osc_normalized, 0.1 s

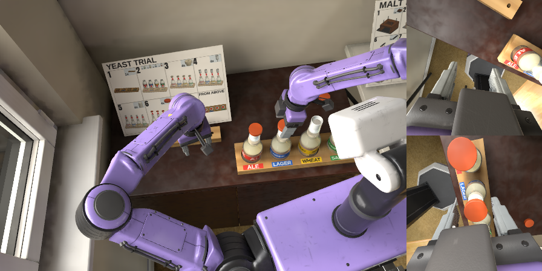R 407 -49 232, 5 16 -99, 97 -26 1, 60. L 440 220 227, 0 0 -100, 0 -100 0, 60. Base. Camera -49 258 1193, 47 -6 -88, -33 -94 -11

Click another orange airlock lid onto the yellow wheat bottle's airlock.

[0.000, 0.000, 0.037, 0.000, 0.000, 0.000, -0.29, 0.000, 0.000, 0.000, 0.000, 0.000, 0.000, -0.28, 0.000, 0.000, 0.000]
